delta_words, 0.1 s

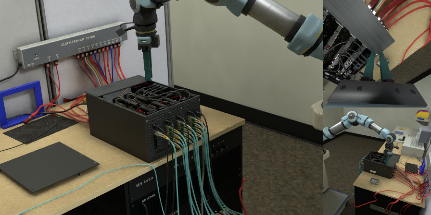R -75 560 1669, 0 100 0, 17 0 99, 14. Camera 720, -2 37 93, 100 6 0

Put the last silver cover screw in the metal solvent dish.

R right 0 tipaway 0 close 14
